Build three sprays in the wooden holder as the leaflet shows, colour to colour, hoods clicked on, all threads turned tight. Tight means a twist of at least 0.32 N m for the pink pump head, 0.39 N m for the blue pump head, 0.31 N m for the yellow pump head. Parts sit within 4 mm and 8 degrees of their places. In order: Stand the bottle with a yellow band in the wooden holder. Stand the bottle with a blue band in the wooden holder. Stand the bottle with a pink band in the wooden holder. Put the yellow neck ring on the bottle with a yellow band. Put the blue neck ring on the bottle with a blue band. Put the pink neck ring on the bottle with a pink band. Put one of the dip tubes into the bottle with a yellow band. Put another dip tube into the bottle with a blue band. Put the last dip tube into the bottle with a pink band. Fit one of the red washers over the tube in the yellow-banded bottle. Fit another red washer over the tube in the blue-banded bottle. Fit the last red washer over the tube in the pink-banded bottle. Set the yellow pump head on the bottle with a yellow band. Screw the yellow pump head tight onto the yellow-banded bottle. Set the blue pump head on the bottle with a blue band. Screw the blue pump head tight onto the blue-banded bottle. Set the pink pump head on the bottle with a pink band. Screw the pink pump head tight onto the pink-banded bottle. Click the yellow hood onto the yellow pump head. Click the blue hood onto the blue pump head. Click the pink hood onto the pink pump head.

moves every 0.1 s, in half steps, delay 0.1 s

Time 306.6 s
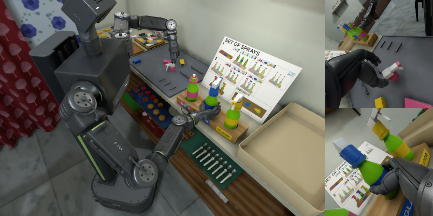C545 R553661416539500592592500461050t513512604i517576607m503573605r489574602l477573592e475654323 L510664523500600500480500598049t513491604i520430605m505430605r492467555l482467550e436607538

hold
hold
Rt498531491i500492500r501494500l500499500
L497498496
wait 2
L500498498
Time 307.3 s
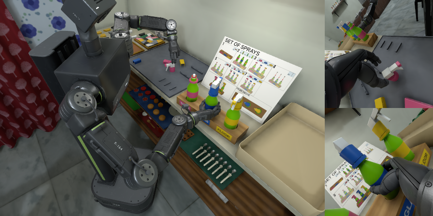C545 R552661416539500592592500461049t512512604i517575607m503573605r489574602l477573591e475654323 L510664522500600500480500598049t513491604i520430605m505430605r492467555l482467550e436607538

hold
hold
L497512496t500497500i500503500m500503500
L495526497t500495500i500505500m500505500e508488501
L495536497m500505500e514488500
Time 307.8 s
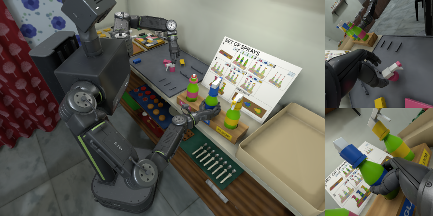C545 R552661416539500592592500461049t512512604i517575607m503573605r489574602l477573591e475654323 L510666522500600500481500598044t513489604i520432605m505432605r492467555l482467550e437607538

L497536496t500495500i500505500m500505500
L497530496i500505500m500505500
L498520498t499496500i500505500m500505500
Lt499496500i500505500m500505500
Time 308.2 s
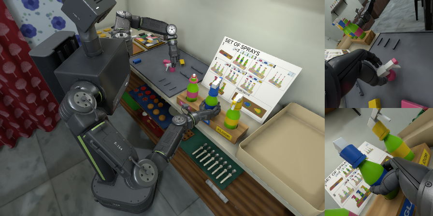C545 R552661416539500592592500461049t512512604i517575607m503573605r489574602l477573591e475654323 L510672522500600500480500598033t513484604i520438605m505438605r492467555l482467550e439606539

Lt500496500i500505500m500505500
Lt500496500i500505500m500505500
Lt500496500i500505500m500505500
Lt500496500i500505500m500505500
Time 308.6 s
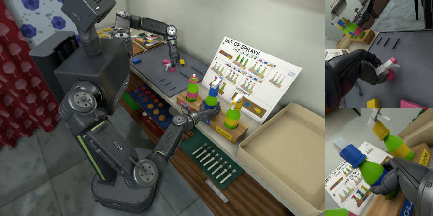C545 R552661416539500592592500461049t512512604i517575607m503573605r489574602l477573591e475654323 L510672522500600500480500598023t513480604i520444605m505445606r492467555l482467550e439606539

Lt500496500i500506500m500506500
Lt500495500i500506500m500506500
Lt500495499i500503499m500502499
L498494498t501485496i499506498m500505497r500499498l500500499
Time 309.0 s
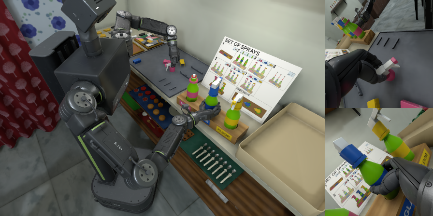C545 R552661416539500592592500461049t512512604i517575607m503573605r489574602l477573591e475654323 L510672522500600500480500598018t513479605i520448606m505448606r492467555l482467550e439606539

L498486498t502477492i498509496m500509495r500500497l500500498
L498472498t503476491i498511496m499511495
L498462498t503475491i498513495m499513494r500500498l501500498
L498460498t503476491r500500498l501499498
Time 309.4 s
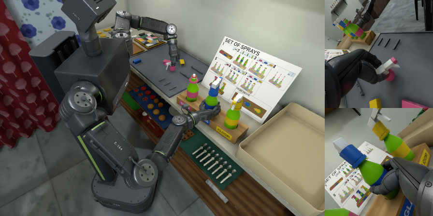C545 R552661416539500592592500461049t512512604i517575607m503573605r489574602l477573591e475654323 L510669522500600500480500598015t513476604i519448606m505448605r492466552l482467548e438605539

L498462498498500500500r500500498e498480498
L498474498r500500498l500500498
Rt499530492m502485498l499498501
Lt502476491r500500498l500500498
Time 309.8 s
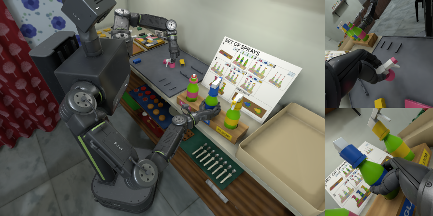C545 R552661416539500592592500461049t512512604i517575607m503573605r489574602l477573592e475654323 L510664522500600500480500598015t513476604i519448605m505448605r492466550l482467545e437603538

hold
L498498498
Rt499523495i500495500m500489498r500495500 L497494496r499499499l500499499
Rt499508499i500498500m500496500r500498500l500499500 L497478482
R497498496t500499500i500501500m500501500r500501500l500501500 L497458464e491476497
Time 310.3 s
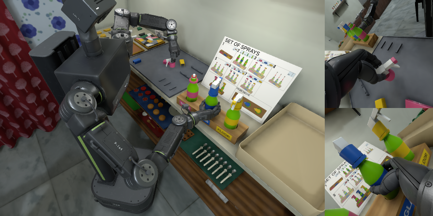C545 R553661416539500592592500461050t512511604i517575607m503573605r489574602l477573592e475654323 L510663521500600500480500598015t513476604i519448605m505448605r491466548l482466544e437602538

Rt500499500i500502500r500502500l501500500 L498442434
R495498497t500499500m500502500r500502500l500502500 L499436409r500499499l500499499
Rt500499500i500502500m500502500r500503500l499503499 L498436389
Rt500494500i500505500m500506500r500505500l499505498 L497436381500500502500
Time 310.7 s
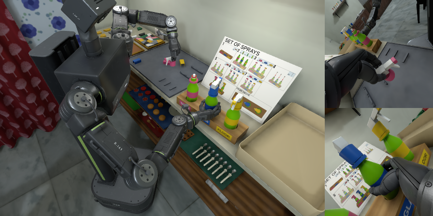C545 R552661416539500592592500461055t512509604i517578607m504576605r489577602l477576591e475654323 L510652507500600500480500598015t513476604i519448605m505448605r491465547l482465543e436599538

R498500498t500484500i500508499m500510500r500508500l500507497 L496436377
R495500493t500481499i500508498m500512500r500511500l500511495 L498436377
R488498473i500506498 L500436377
R477498453r500505500l499507496 L502436376496500503500
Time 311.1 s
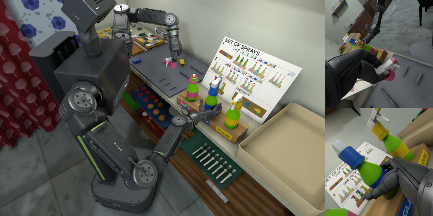C545 R552661415539500592592500461080t512491604i517585605m504588606r489588603l477584588e474654321 L510641486499600501480499598015t513476604i519448605m505448605r491465547l482465543e441598538

R468498432t500498500 L508436377
R459498427e454484438 L516436378
R447498457i500503499 L527434381498500500500
R437498499 L540434385
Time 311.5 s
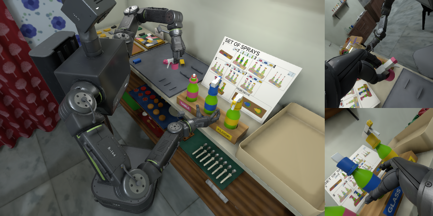C545 R545661404539500592592500461080t512489603i517586605m504589605r489590603l477585587e467652312 L513630465498600501481499598015t513476604i519448605m505448605r491465547l482465543e461602538

R433500538 L555438395498500500500e662528450
R434498560 L571442405
R436498570 L578452414498500500500
R438500574 L578468424
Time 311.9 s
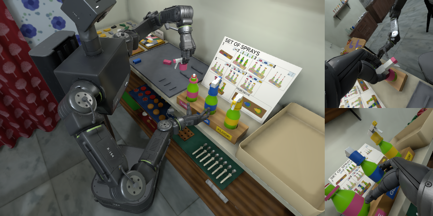C545 R534661412539500592592500461080t513489603i517588605m504589605r489590603l477585587e465655315 L525620447497600500481499598015t513476604i519448605m505449605r491465547l482465543e489606528

R453498580 L558496443500500500500
R472498585 L537520464
R497498587e539526575 L518522483e498462502
R515498587e544518578
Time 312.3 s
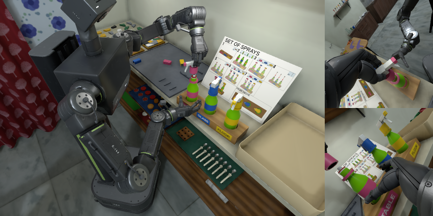C545 R528661427539500592592500461080t513489603i517588605m504589605r489590603l477586587e469661326 L533621439496600501481499598015t513476604i519448605m505449605r491465547l482465543e498607520

R523498575e541510573 L500502502
R523496561
R515498536
R506498515
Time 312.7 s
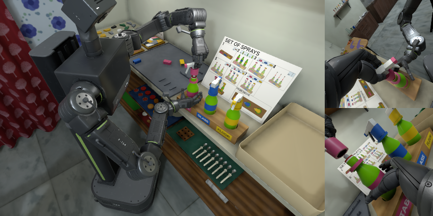C545 R533661439539500592592500461080t513489603i517588605m504589605r489590603l477586587e475662337 L534621440496600500481499598015t513476604i519448605m505449605r491465547l482465543e497603522

hold
hold
hold
L498502500
L498504500
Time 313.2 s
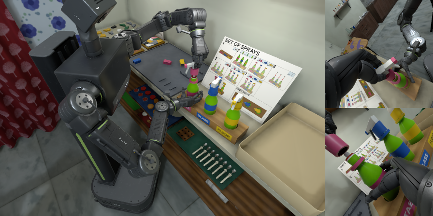C545 R533661439539500592592500461080t513489603i517588605m504589605r489590603l477586587e475662337 L534621440497600500481499598015t513476604i519448605m505449605r491465547l482465543e496603522

L498512500
L498518498
L498526498
L498528498
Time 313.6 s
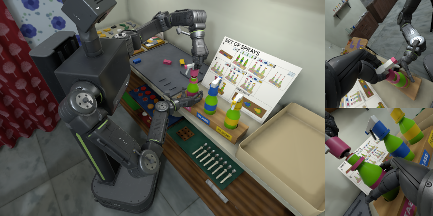C545 R533661440539500592592500461080t513489603i517588605m504589605r489590603l477586587e475662337 L534624440497600500481499598015t513476604i519448605m505449605r491465547l482465543e496604522

L498530498
L498526498
L498518498
hold
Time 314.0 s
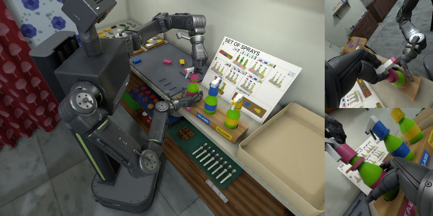C545 R533661439539500592592500461080t513489603i517588605m504589605r489590603l477586587e475662337 L534629440496600500481499598015t513476604i519448605m505449605r491465547l482465543e495605523

hold
R500498500t500505502i500497501m500498500r500497500l500497502 L498500498t501482494i499510497m500509496r500499500
R500498502t500507502i500495501m500496500r500495500l500496502 Lt500494499i500503499m500503499
Rt500506501i500496500m500496500l500496502 L498498498t500501500i500499500m500499500r500501500
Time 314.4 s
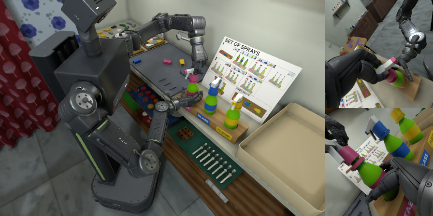C545 R533661440539500592592500461080t513492604i517586605m504588605r489588603l477585587e475662338 L534630440496600500481499598016t513477604i520448606m506448605r492464547l482465543e495605523

R498500500t500505500i500498500m500496500r500496500l500497501 L498496498496500499500t500501500i500499500r500501500
Rt500504500i501502499m500496500r500496500 L496492503483500492500t500501500i500498500m500498500
Rt500504500m500495500r500496500 L495488507470498486500t500502500i500498500m500498500
Rt500504500i500508498m500495500r500496500l500495502 L494484511459498486500t500505500i499494500m500493500r500500501l500501501
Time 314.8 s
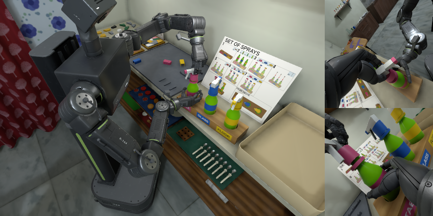C545 R533661440539500592592500461070t513499605i517579607m504583605r489582603l477581589e475662338 L534629440499600494481505598020t513479605i520446606m505446606r492465547l482465543e491606526

Rt500504500i500508498m500495500r500496500l500490503 L494484513456500486500t500509500i500489500m500489500r500501503
Rt500504500m500495500r500496500l500489502 L493486519454500489500t500509500i500488500m500488500r500499504l500502504
Rt500504500m500495500r500496500l500492501 L493490523456500490500r500501505l500501503
Rm500495500r500496500l500499500 L495494519469500495500l501501505
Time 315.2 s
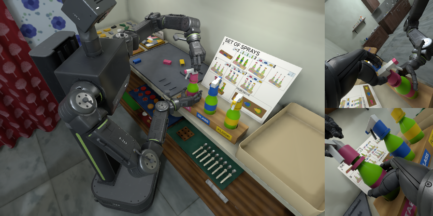C545 R533661440539500592592500461065t513503605i518587605m504576605r489577603l477571592e475662338 L533626442507594468482533593041t513488605i520434606m506434606r492465550l482466545e479607533

Rt500503500m500495500r500496500l500502500 L498496510t500501500r500501503
Rt500498500m500495500r500496500 Ll501500503
Rt500499500m499500500r500500499l500502500 Lr500500502
Rt501513500i500493502m500498500l500504500 Ll500500501
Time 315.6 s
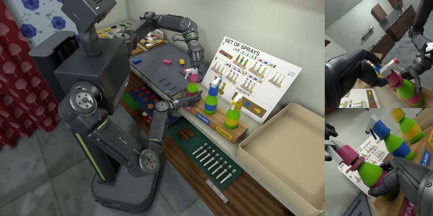C545 R533661440539500592592500461063t513504605i518587605m504572606r490573602l477572592e475662338 L533626444508591458483543589044t513489605i520432606m506432606r492466554l482467549e476607534

Rt501527497i500487503m500494499r500502500l500504500 L502498498
Rt502534493i499482503m500490498 L527498494500498500500
Rt501527494m500486498r500494500l500499500 L556498484
Rt500528492i500486500m501481496r501492500 L562500456500496500500
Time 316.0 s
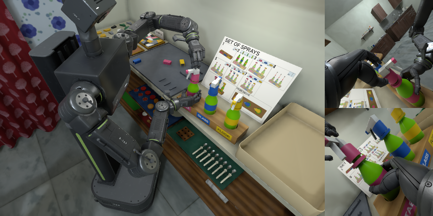C545 R533661440539500592592500461051t514512605i517578607m503575606r489576602l477576591e475662338 L536626443508591458482543589044t513489605i520432606m506432606r492466555l482467550e480608532

Rl500498501 L549500432
Rr500493500l500498501 L514498415500496498500e563504462
Rt500530492i500492500m500483497r500493500 L479496414500496498500e544496471
L445496431500496498500
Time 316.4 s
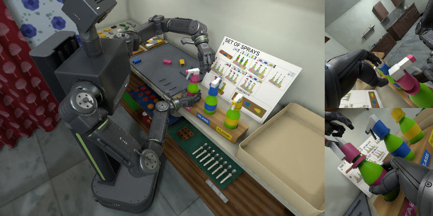C545 R533661440539500592592500461050t514511604i518574607m504573605r490573602l477574592e475662338 L544626432509591459480542588044t513489605i520432606m505432606r492466555l482467550e491609526

L423498455500496498500
R498500500 L412498491
L415500525500496500500t504500500
Rt503533492i499496500m500485497l500501500 L436502558t505502500
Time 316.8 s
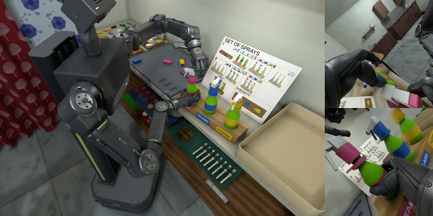C545 R532661440539500592592499461050t512510604i518573607m504572605r490573602l477573592e475662338 L531625426511591459479542588042t510487604i520432606m505432606r492466555l482467550e486608529

L463500576t502501500
L498500581500498500500
Rt500531492i500493500 L534500576500496502500t499500500
L564500553
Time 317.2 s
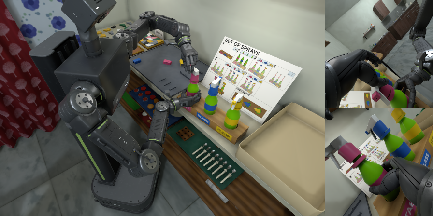C545 R533661440539500592592500461050t514511604i517574607m503573605r489573602l477574592e475662338 L526626439512590459477543588044t513489605i520432606m505432606r492466555l482467550e472606535

L582498524
L583500488500498500500
Rt498530492m501483497 L572500455502496498500
L544500429e575508463
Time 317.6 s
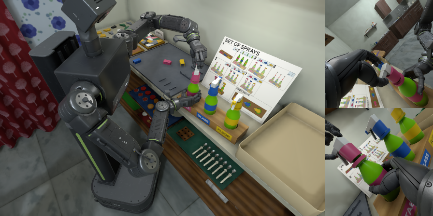C545 R533661440539500592592500461050t515511604i517575606m503573605r489573602l477574592e475662338 L540626442511591459476542587045t513490605i520432606m505432606r492466555l482467550e482608531

L511498413500496498500e565498464
L475498417500496498500e543494473
Rt496530492i501492501 L443498430500496498500t500497500
L419498459500496498500t502497500
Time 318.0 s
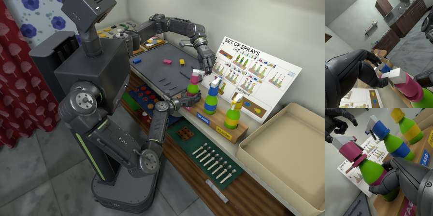C545 R533661440539500592592500461050t514511604i517574606m504573605r490573602l477574592e475662338 L542627428512591460474542587046t510491604i520432606m505432606r492466555l482467550e490608526

L410498491498496500500
L417500528498496500500t505498500
Rt501533492i500496500m500485497 L436502558500496500500t506501501
L469502577t504503501
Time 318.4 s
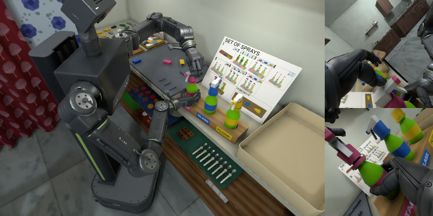C545 R533661440539500592592500461050t511509604i518573607m504572605r490573602l477574592e475662338 L528626428514590460472543586040t511485604i520432606m505432606r492466555l482467550e480606532

L500502583500498502500t503504501
L539500571500498502500t501505500
Rt502532492i499494500 L566500553500496502500
L582500518t499504499
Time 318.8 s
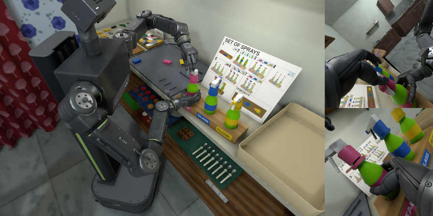C545 R533661440539500592592500461050t512510604i518574607m504572605r490573602l477574592e475662338 L530627442514591460470543585043t516488605i520432606m505432606r492466555l482467550e471606536

L583500486500496500500t498503500
L567500450t497503500
L544500427502496498500t496501500
Rt499530493i500492501 L507498414e566500466
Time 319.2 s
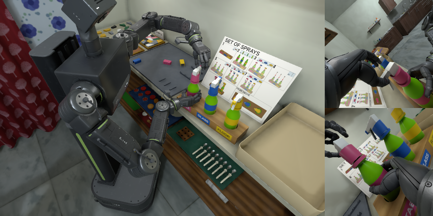C545 R533661440539500592592500461050t514511604i517575607m504573605r490573602l477574592e475662338 L543627439514591460468542585047t515492605i520432606m505432606r492466555l482467550e484608530

L475498415500496498500t497499500e548494473
L454498434t499498500e522492487
L447498457498496498500t500497500
L463490479t502496500
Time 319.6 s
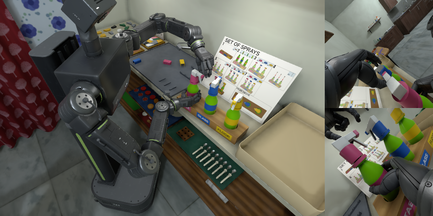C545 R533661440539500592592500461050t513510604i518574607m504572605r490573602l477574592e475662338 L540627426515591461467542585047t509491604i520432606m505432606r492466555l482467550e490607527

L483484492500498500500t504497500
L496474503502494502500
L497470507505488505500t504499500
L494476511507476509500t504500500
